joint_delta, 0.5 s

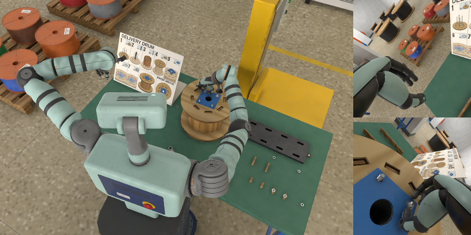R joints 66 23 -33 55 -130 94 102, 586 -65 192, 0 0 -100, 17 98 0, 13, tips 14 20 91, 14 56 91, 5 36 58. L joints 101 93 -86 126 122 -128 161, 398 377 348, 0 0 -100, -41 -91 0, 27, tips 13 -20 104, 18 -59 105, 3 -59 105. Torso joints 346. Base. Camera -332 -259 1289, 54 21 -82, 34 -94 -1

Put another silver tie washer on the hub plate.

R482558505598508540530496t500503500i500500500m500500504 L501500500500501499501501t500500500m500501500 B500500500
